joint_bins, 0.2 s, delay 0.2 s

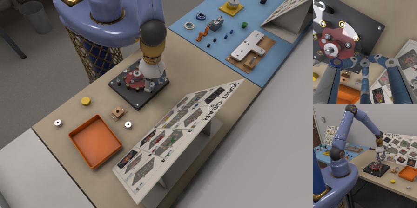R joints -4 32 -25 114 20 38 -29, 458 -121 926, -1 0 -100, 100 -10 -1, 20, tips 0 -18 145, 16 8 145, -15 10 146. Torso joints 584. Base. Camera 736 -418 1517, -30 37 -88, 73 68 3

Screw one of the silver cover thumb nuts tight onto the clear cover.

114 133 110 129 144 132 196 10 128 128 128 128 128 128 127 128 128 128 128 128 128
